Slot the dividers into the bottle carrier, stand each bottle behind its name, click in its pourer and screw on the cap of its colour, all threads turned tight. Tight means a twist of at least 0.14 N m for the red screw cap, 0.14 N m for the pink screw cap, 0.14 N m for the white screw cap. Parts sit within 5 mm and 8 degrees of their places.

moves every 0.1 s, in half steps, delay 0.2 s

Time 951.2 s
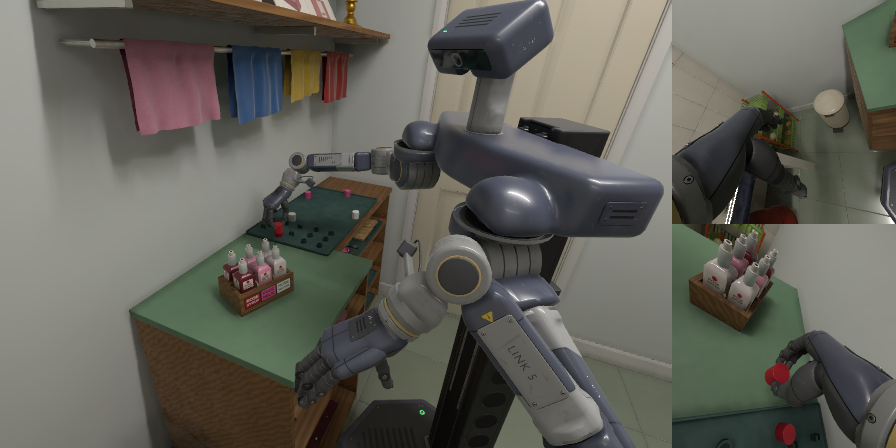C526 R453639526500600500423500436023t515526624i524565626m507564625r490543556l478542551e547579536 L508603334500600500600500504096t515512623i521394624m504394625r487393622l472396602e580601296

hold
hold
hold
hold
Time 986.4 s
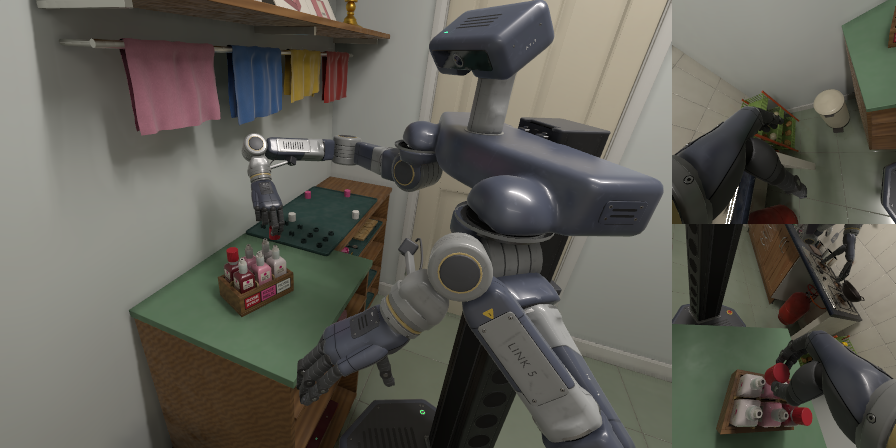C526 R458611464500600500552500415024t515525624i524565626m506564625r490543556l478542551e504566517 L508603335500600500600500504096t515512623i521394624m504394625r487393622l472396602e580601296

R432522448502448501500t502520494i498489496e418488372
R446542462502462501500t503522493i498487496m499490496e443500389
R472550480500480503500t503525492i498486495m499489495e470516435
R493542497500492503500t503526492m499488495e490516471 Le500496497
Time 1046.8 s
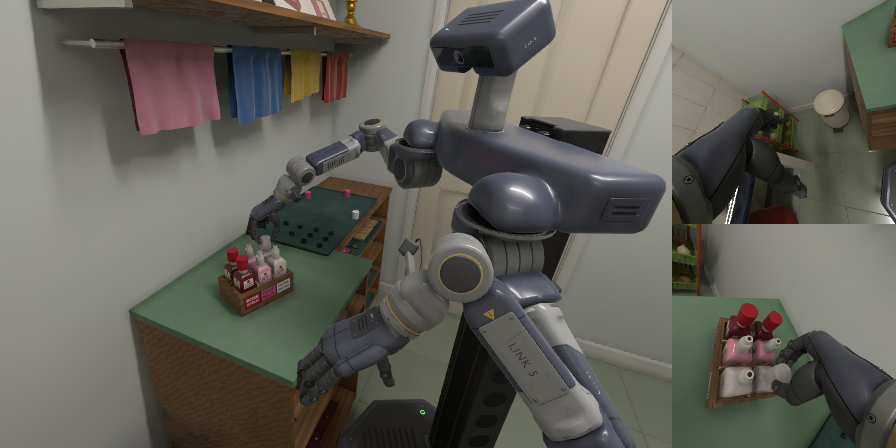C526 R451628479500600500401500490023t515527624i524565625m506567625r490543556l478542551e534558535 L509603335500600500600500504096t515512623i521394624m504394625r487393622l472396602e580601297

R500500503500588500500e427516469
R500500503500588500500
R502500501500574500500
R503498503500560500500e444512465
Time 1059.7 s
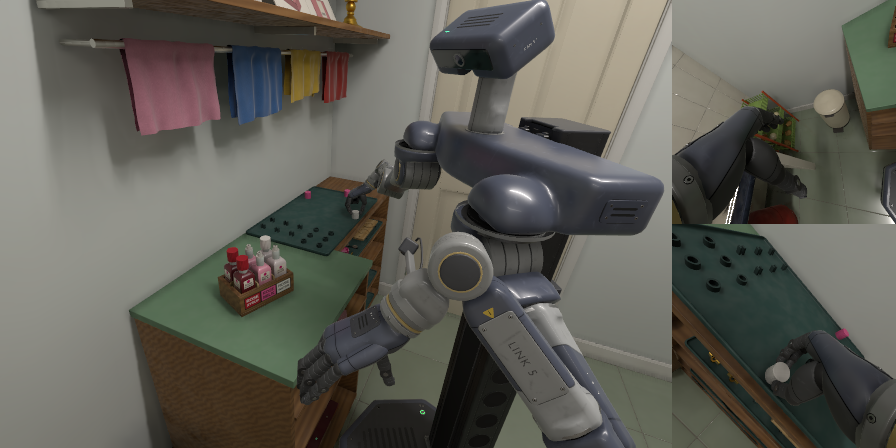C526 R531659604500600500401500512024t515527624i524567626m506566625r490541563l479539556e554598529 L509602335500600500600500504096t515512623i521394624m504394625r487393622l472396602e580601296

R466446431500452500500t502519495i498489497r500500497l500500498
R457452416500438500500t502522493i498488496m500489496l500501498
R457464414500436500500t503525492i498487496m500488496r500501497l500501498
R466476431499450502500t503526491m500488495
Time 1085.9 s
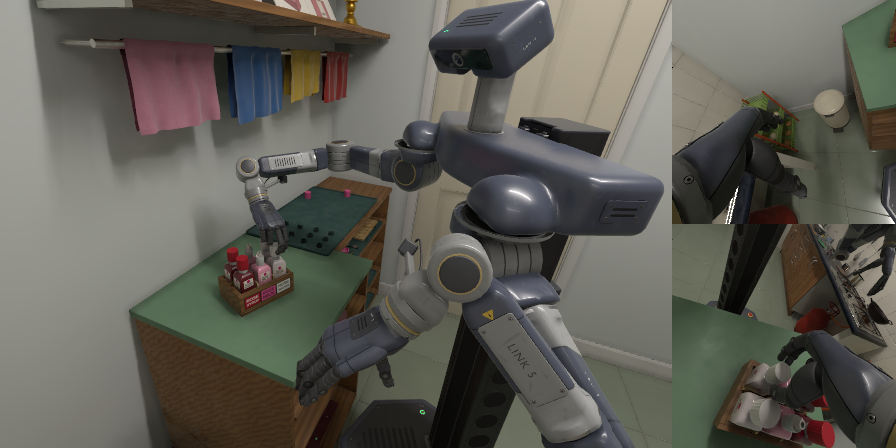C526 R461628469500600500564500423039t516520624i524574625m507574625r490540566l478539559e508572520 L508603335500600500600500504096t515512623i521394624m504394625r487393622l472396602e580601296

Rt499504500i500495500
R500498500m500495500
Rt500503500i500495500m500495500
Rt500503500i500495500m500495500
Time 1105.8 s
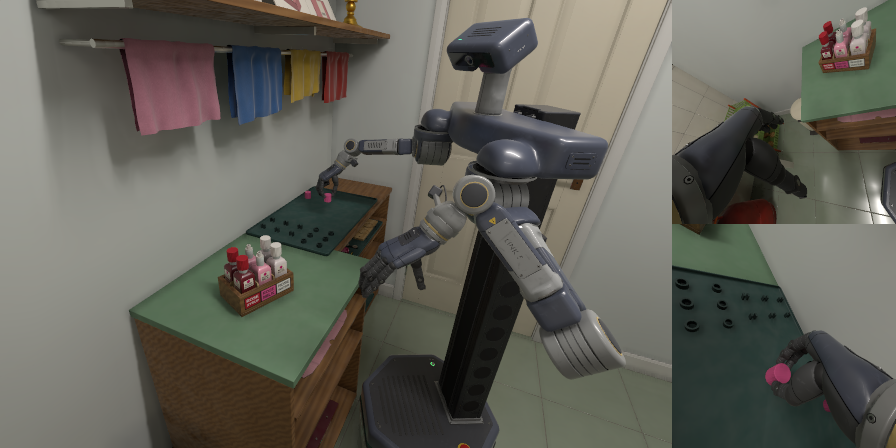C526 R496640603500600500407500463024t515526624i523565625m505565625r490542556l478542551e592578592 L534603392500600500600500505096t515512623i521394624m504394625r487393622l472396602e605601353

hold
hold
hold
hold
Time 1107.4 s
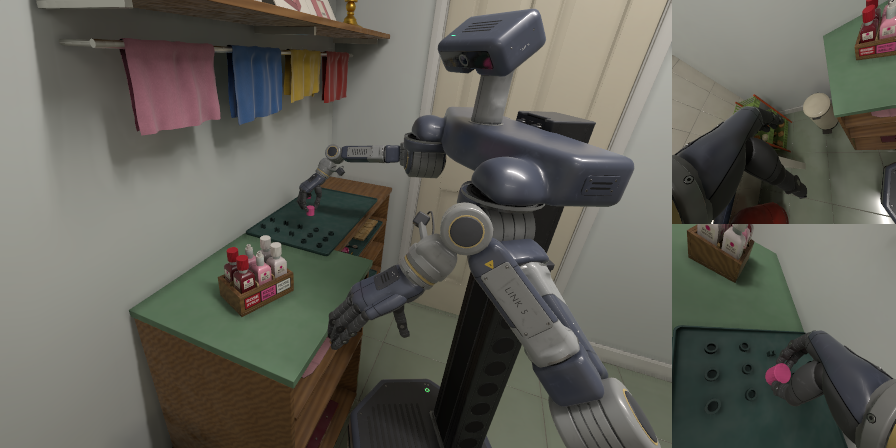C526 R478639560500600500411500455024t515526624i523565625m505565625r490542556l478542551e573578554 L516603353500600500600500504096t515512623i521394624m504394625r487393622l472396602e587601314

Rt501525492m500489496r500501500 B518537499
B514527499
B508516499
hold
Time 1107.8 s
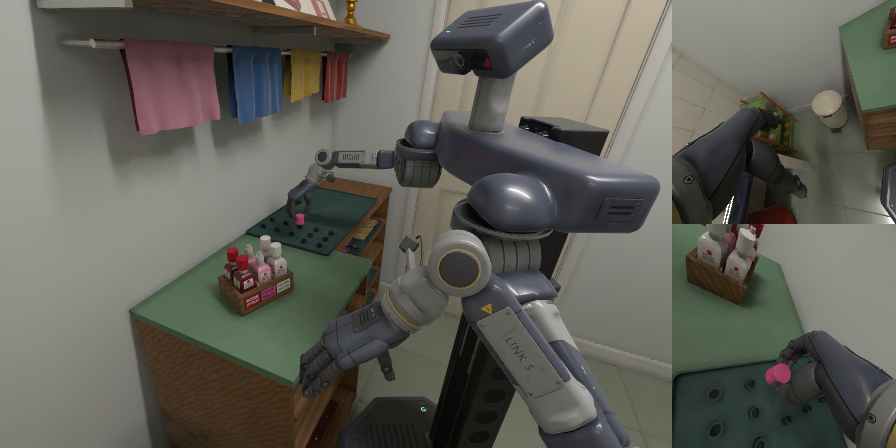C526 R470638541500600500411500455024t514527624i523565625m506566625r490543556l478542551e566578537 L508603334500600500600500504096t515512623i521394624m504394625r487393622l472396602e579601297

hold
hold
hold
hold
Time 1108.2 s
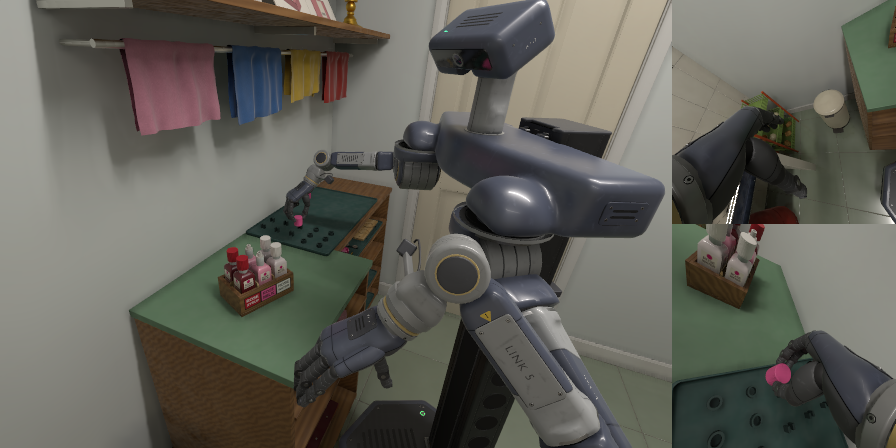C526 R471639543500600500411500455024t513527624i523565625m506566625r490543556l478542551e566578535 L508602335500600499600500504096t515512623i521394624m504394625r487393622l472396602e578601296

hold
hold
hold
Rt504525492m500488495
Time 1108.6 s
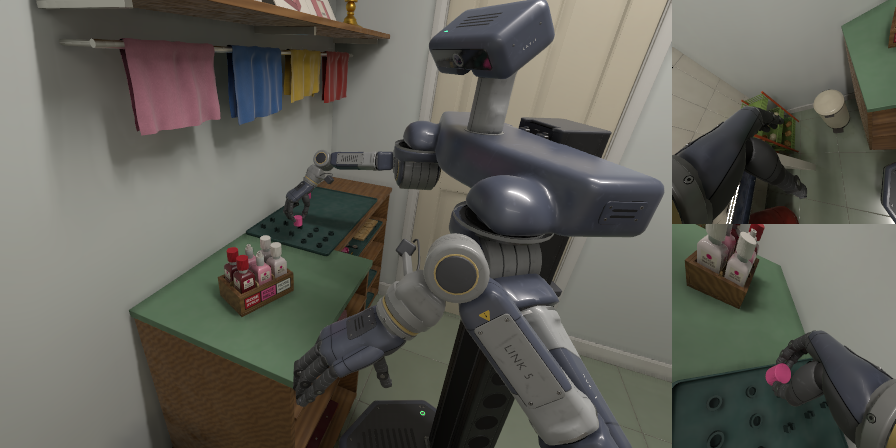C526 R470639542500600500411500455024t513527624i523565625m506566625r490543556l478542551e566578535 L507603334500600500600500504096t515512623i521394624m504394625r487393622l472396602e578601295

hold
R502494494500498500500
R506484479500490500500
R514474460500482500500
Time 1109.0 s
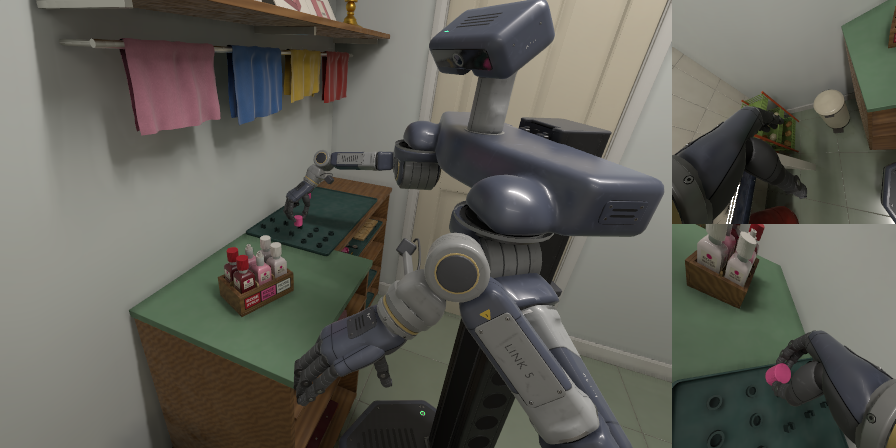C526 R471639542500600500411500455024t514527624i523565625m506566625r490543556l478542551e566578535 L508602335500600500600500504096t515512623i521394624m504394625r487393622l472396602e578601295

R520466434500468500500
R521462414500458500500e503484503
R515464404500452500500e492484504
R510466405500448500500e475486506
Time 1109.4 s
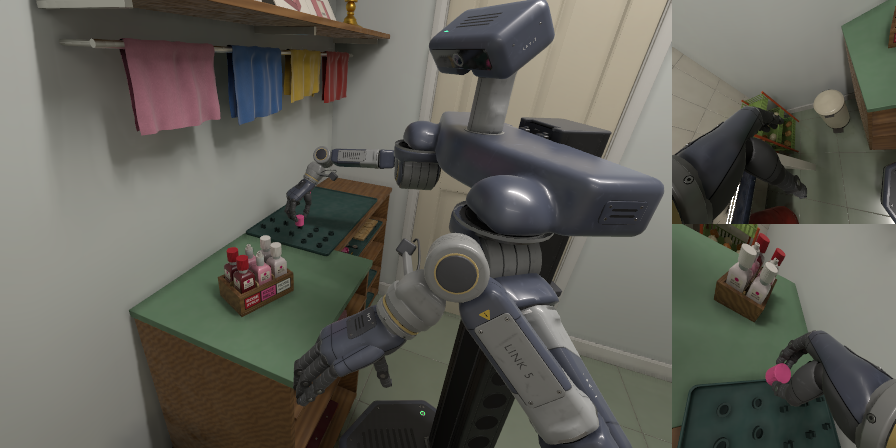C526 R474631526500600500426500432024t514527624i523565625m506566625r490543556l478542551e567576535 L508602335500600500600500504096t515512623i521394624m504394625r487393622l472396602e578601295

R500466408500448500500e461484507
R493468410498448499500e441486506
R485468413498446499500e428490503
R476468419500448500500e416488499
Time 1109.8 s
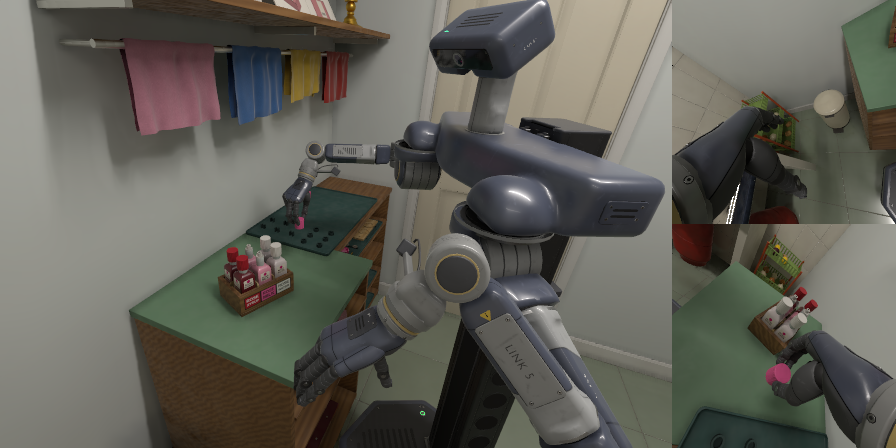C526 R474625508500600500454500411024t514527624i523565625m506566625r490543556l478542551e559572537 L508603335500600500600500504096t515512623i521394624m504394625r487393622l472396602e578601295

R466468421500448500500e405484493
R461468425497448500500e394482484
R451468430497448500500
R443468434500448500500
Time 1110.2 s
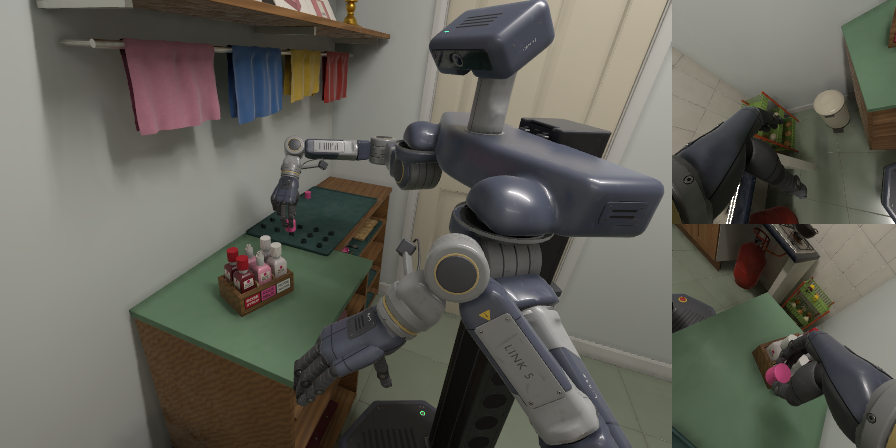C526 R467618490500600500493500400024t514527624i523565625m506566625r490543556l478542551e539569535 L507603335500600500600500504096t515512623i521394624m504394625r487393622l472396602e578601295

R433474436500448500500
R427482441502450501500e374480427
R422498447502450501500e378484409
R428516455500456500500t505525491i498487496e396498403
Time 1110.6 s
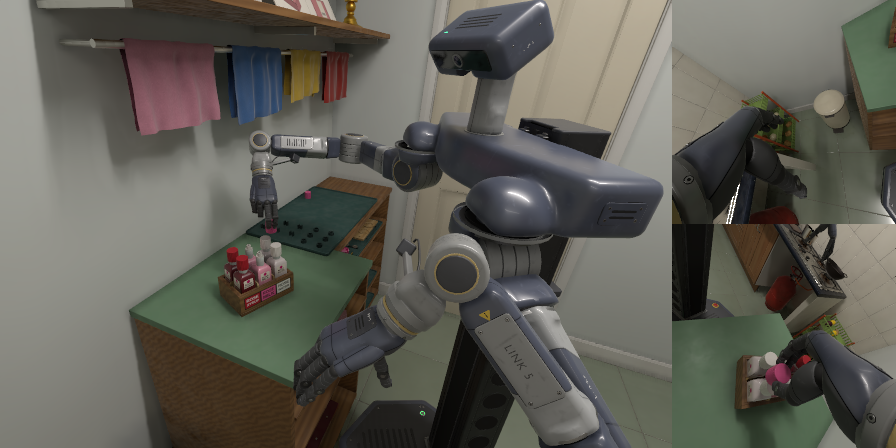C526 R452612477500600500533500405024t514527624i523565625m506566625r490543556l478542551e512566523 L507603335500600500600500504096t515512623i521394624m504394625r487393622l472396602e578601295

R454532471499472502500e433508430
R479534488500488503500
R496520499502496501500
Rt502524492
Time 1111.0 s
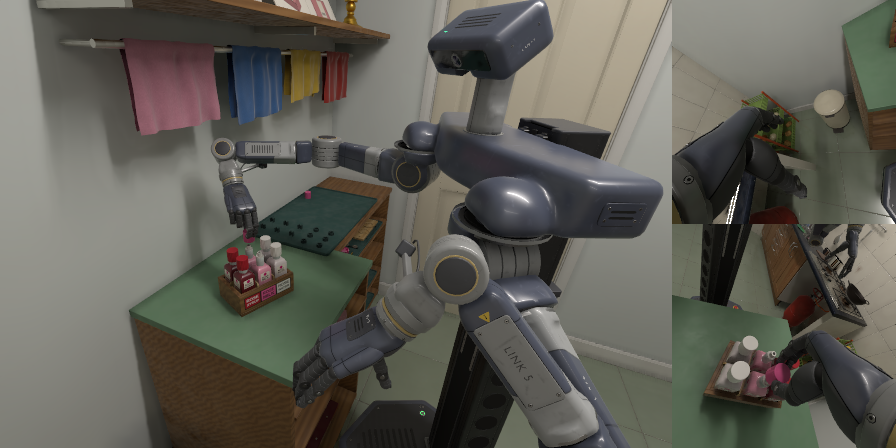C526 R441618469500600500553500415023t516527624i523565625m506565625r490543556l478542551e497566508 L507603334500600500600500504096t515512623i521394624m504394625r487393622l472396602e578602295

hold
hold
hold
R502498501
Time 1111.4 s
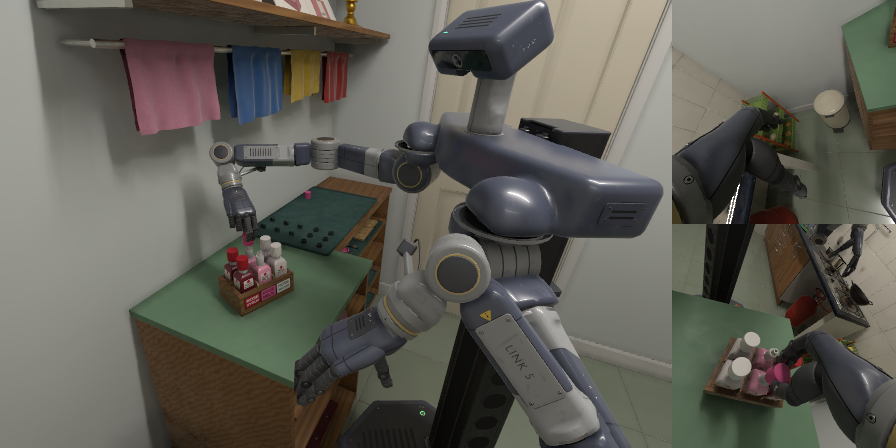C526 R441619470500600500554500416023t516527624i523565625m506565625r490543556l478542551e496567507 L508603334500600500600500504096t515512623i521394624m504394625r487393622l472396602e578601295

hold
R502500504
hold
hold
R503498500
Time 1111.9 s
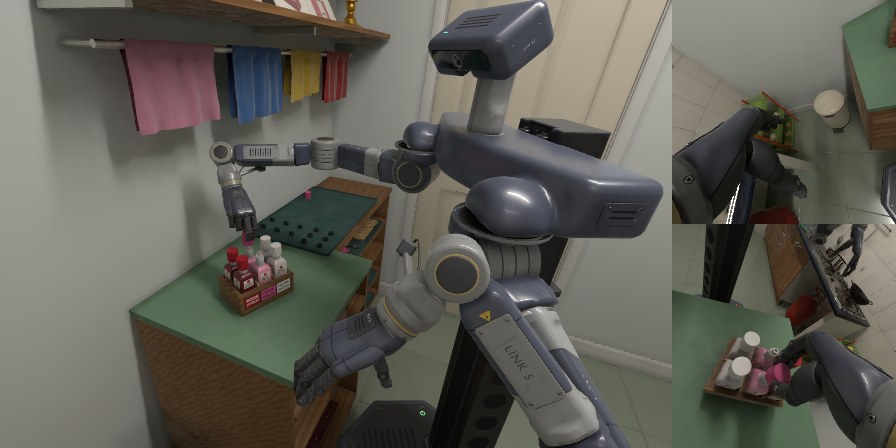C526 R441619470500600500554500416023t516527624i523565625m506565625r490543556l478542551e496567507 L508603334500600500600500504096t515512623i521394624m504394625r487393622l472396602e578601295

Rt501524492
R501502498
R503508497
R503512497
R503514500
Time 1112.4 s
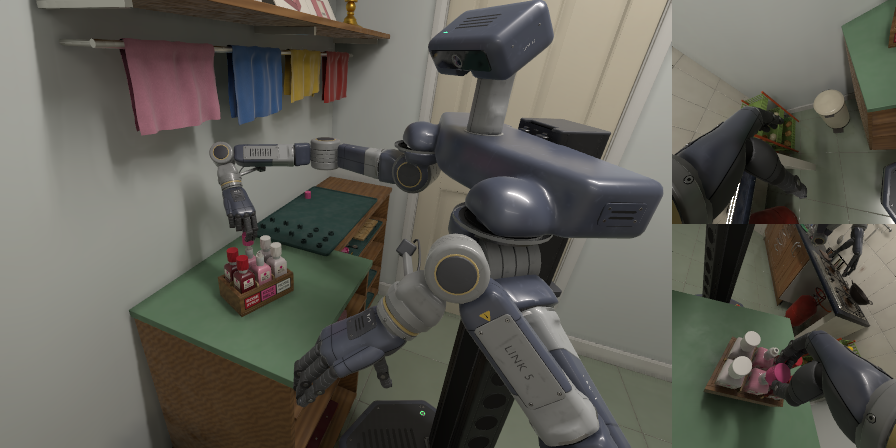C526 R441620470500600500554500416023t515527624i523565625m506566625r490543556l478542551e496567507 L508603334500600500600500504096t515512623i521394624m504394625r487393622l472396602e578601295

R503514500
R503514500
R502514501
R502514501
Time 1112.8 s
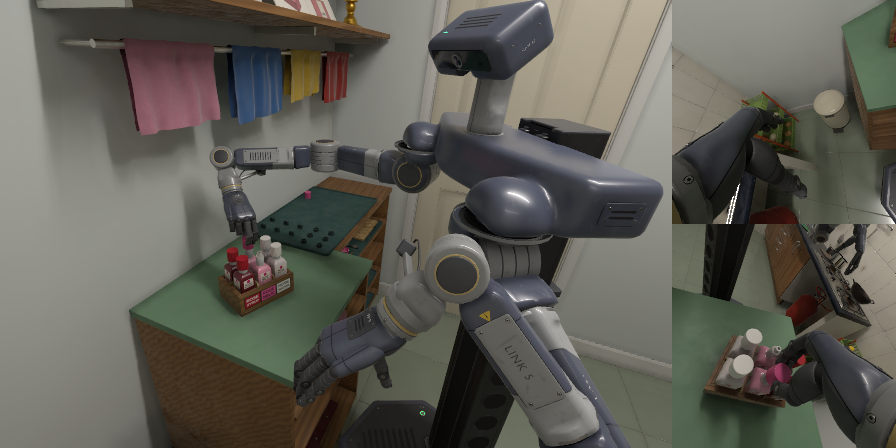C526 R441623469500600500554500416023t515527624i523565625m506566625r490543556l478542551e496569507 L507603334500600500600500504096t515512623i521394624m504394625r487393622l472396602e578601295

R503512500
R503510500
R503506500
hold
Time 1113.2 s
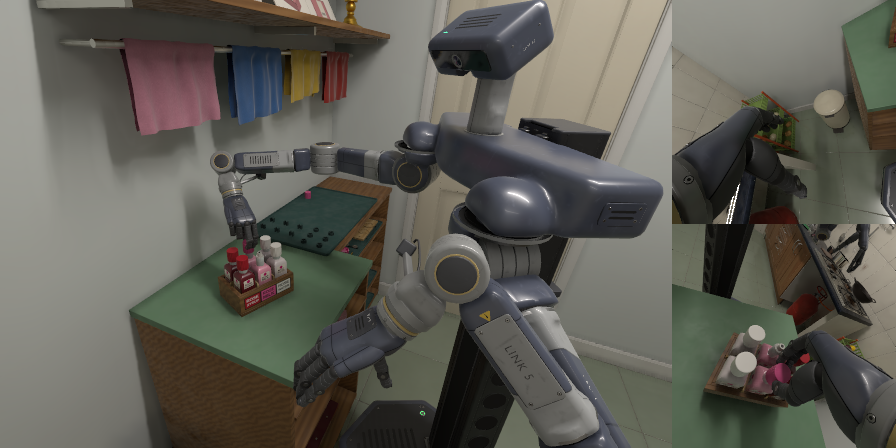C526 R441626469500600500554500416023t515527624i523565625m506566625r490543556l478542551e496571507 L507603334500600500600500504096t515512623i521394624m504394625r487393622l472396602e578601295

hold
R502502501500542500500e532504536
R502504501500584500500
R503504503499600502500e581512578
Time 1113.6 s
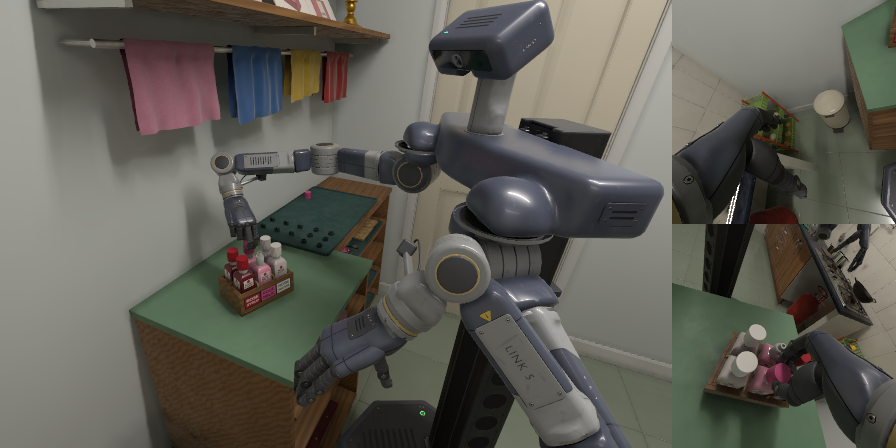C526 R440626469500600500543500410023t515527624i523565625m506565625r490543556l478542551e499571510 L507603334500600500600500504096t515512623i521394624m504394625r487393622l472396602e578601295

R502502501499602502500
R502502501500602500500e579492558
R500502500500600500500
R500502500499590502500e550450533
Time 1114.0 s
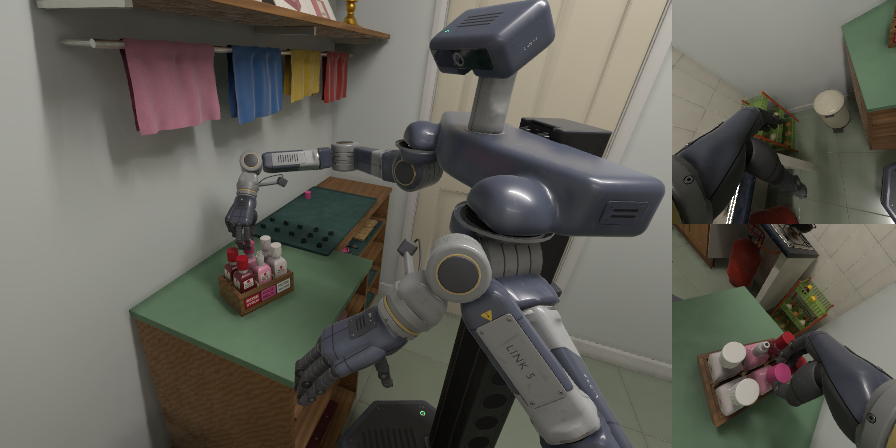C526 R441626470500600500470500405023t514527624i523565625m506566625r490543556l478542551e516571525 L508603335500600500600500504096t515512623i521394624m504394625r487393622l472396602e578602295

R502502501499580502500
R502502501500574500500e510416503
R503502500500568500500
R503502500500562500500e490450490
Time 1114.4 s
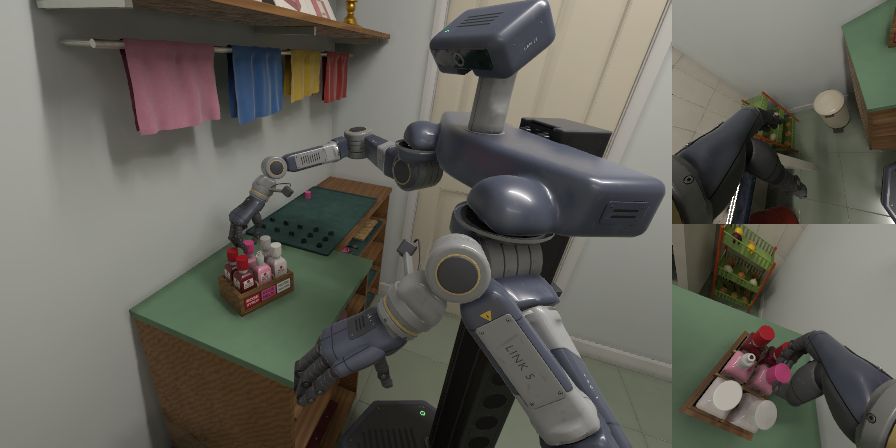C526 R440626470500600500416500446023t514527624i523565625m506566625r490543556l478542551e523558529 L508603334500600500600500504096t515512623i521394624m504394625r487393622l472396602e578602295

R503504500500562500500
R503504503500566500500
R503502503501570498500
R502502501501574498500
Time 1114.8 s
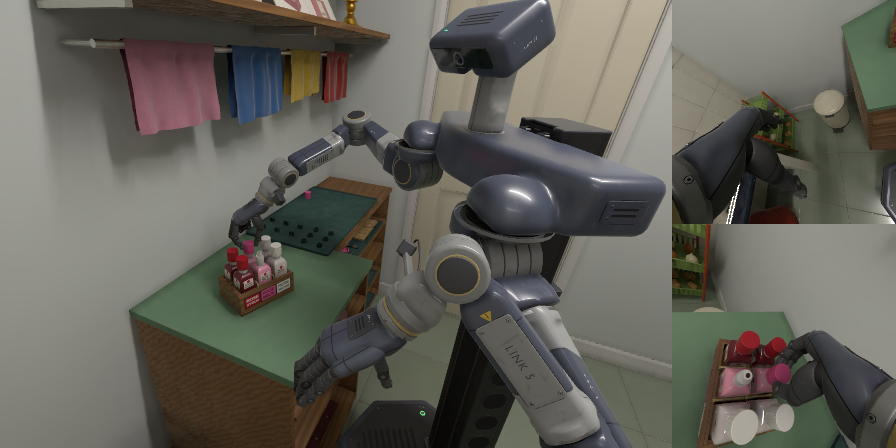C526 R441626469500600500401500484023t514527624i523565625m506566625r490543556l478542551e520549527 L508603334500600500600500504096t515512623i521394624m504394625r487393622l472396602e579602296

R502504501502586501500e440508459
R502502501502598501500
R502502501501602498500e425516440
R502502501501602498500
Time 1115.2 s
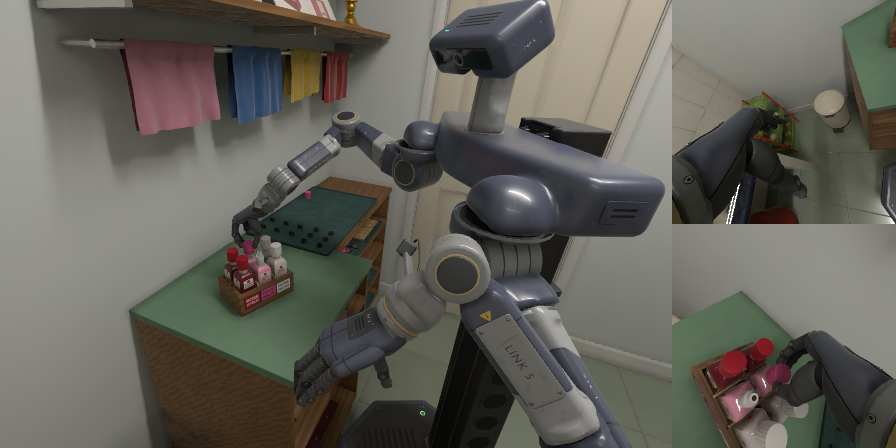C526 R440626469499600500411500546023t514527624i523565625m506566625r490543556l478542551e508551519 L508603334500600500600500504096t515512623i521394624m504394625r487393622l472396602e578602295

R503502503501602498500e433524428
R504502501501602498500
R504504501501602498500e450532431
R504504501501600498500e458504430
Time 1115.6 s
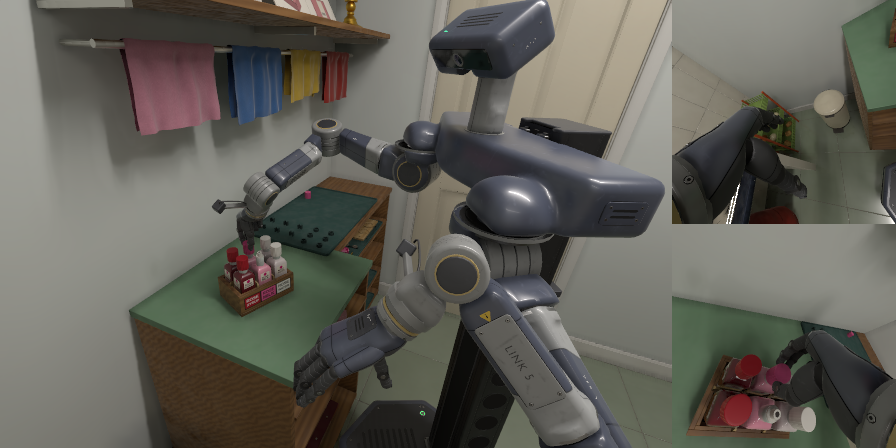C526 R440627470500600500477500597023t514527624i523565625m506566625r490543556l478542551e495557505 L507603334500600500600500504096t515512623i521394624m504394625r487393622l472396602e578601295

R504504501500600497500t505525492e465476428
R504502501498592499500e473476437
R503502500500556500500
hold
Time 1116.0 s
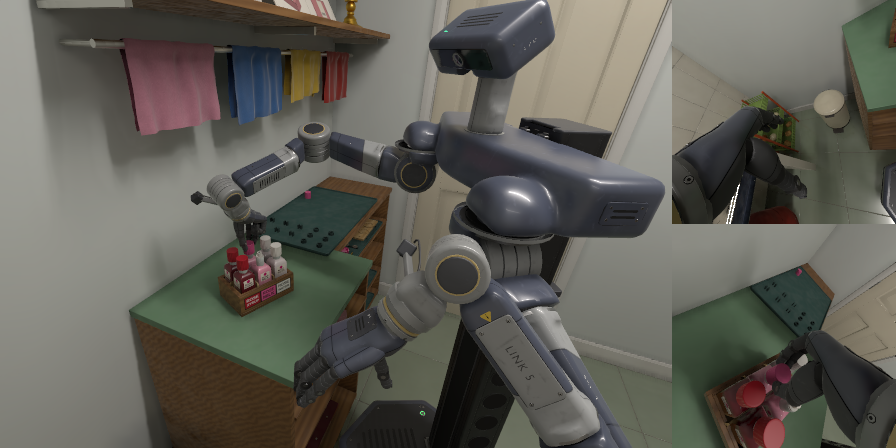C526 R440627470500600500543500590023t515527624i523565625m506565625r490543556l478542551e487554491 L507603334500600500600500504096t515512623i521394624m504394625r487393622l472396602e578602296

hold
hold
R503502500498500499500t502518495i499491497m500492497
Rt501505499i500497499m500498499
Rt500499500i500501500m500501500
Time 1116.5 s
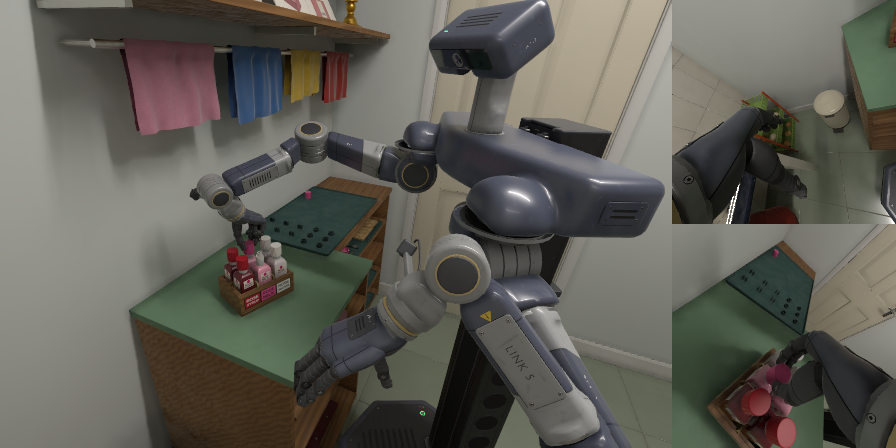C526 R440627470500600501546500589024t515526624i524565625m506566625r490543556l478542551e487554489 L508603334500600500600500504096t515512623i521394624m504394625r487393622l472396602e578602295

Rt500498500i500502500m500502500
Rt500497500i499503500m500503500
Rt500496500i500505500m500504500
Rt500495500i500506500m500506500r500500503l500499501
Rr500497506l501498505
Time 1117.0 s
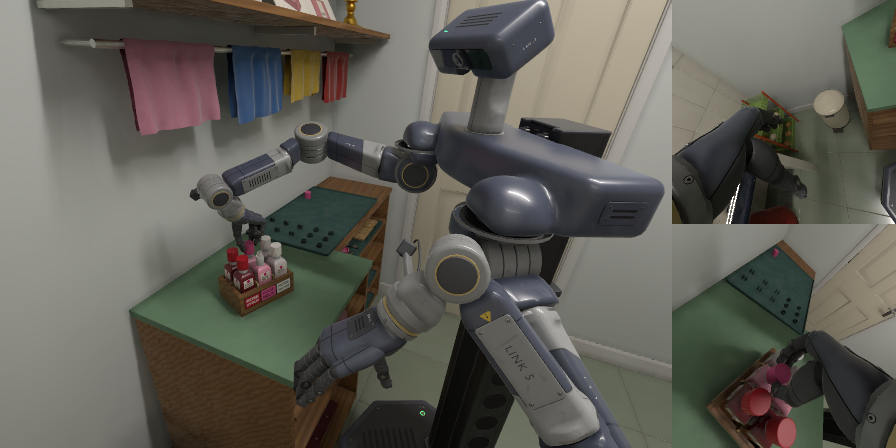C526 R440627470500600500546500589030t514523624i523568625m506569625r490543556l478542551e487555489 L507603334500600500600500504096t515512623i521394624m504394625r487393622l472396602e578602295

Rt501499500m500505500r500499504l501497505
Rm501505501r500498506l501499506
R503500503500492500500r500499505
R503500503500454500500m501505501r500499503l500500503e510478516
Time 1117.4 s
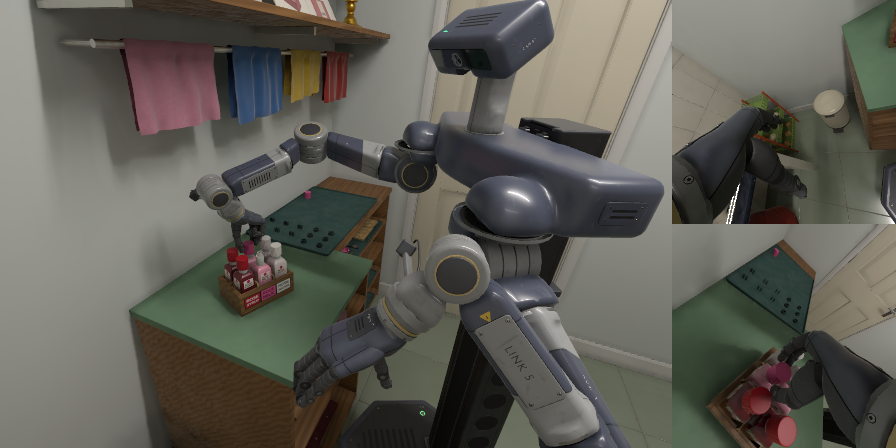C526 R440627469500600500546500589038t515520624i524573625m506572624r490541561l479539555e486555489 L507603334500600500600500504096t515512623i521394624m504394625r487393622l472396602e579602296

R503500503500418500500m500504501r500500502l500500502
R503498503500402500500m500501500e529458544
R503498503499400502500m499498500
R502498501500400500500e541464554
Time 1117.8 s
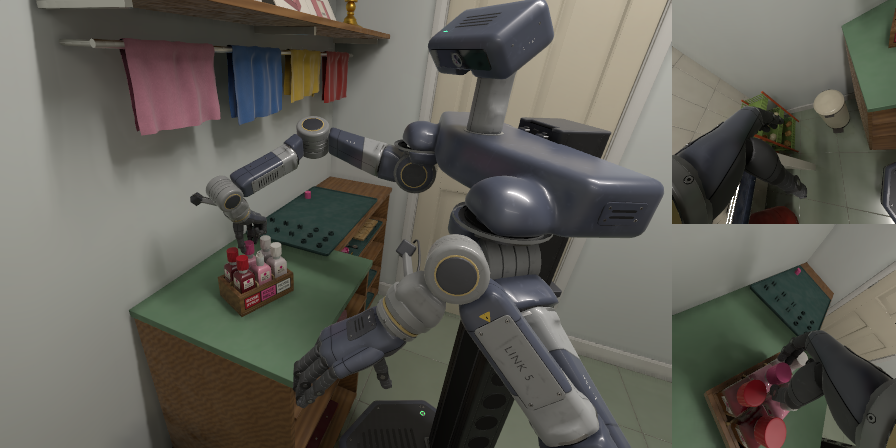C526 R441627469501600500505500600040t515520624i524573625m507576626r490540566l479539559e490548495 L507603334500600500600500504096t515512623i521394624m504394625r487393622l472396602e578602296

R503500500498400499500m500498500
R503500500498400499500e558500575
R503500500499402502500e569530589
R503500500499402502500e576548587
